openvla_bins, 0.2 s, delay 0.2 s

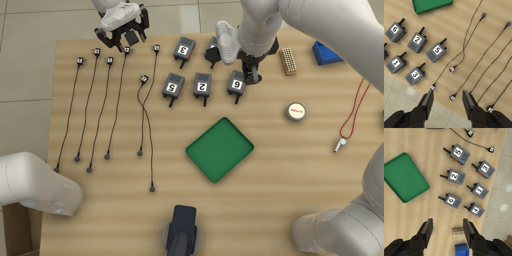R 128 -151 809, 1 20 98, -18 -96 19, 55. L -160 -230 873, 15 37 92, -87 49 -6, 53. Camera 922, 0 -33 -95

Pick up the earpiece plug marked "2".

118 135 141 134 137 178 129 131 137 139 122 124 103 126
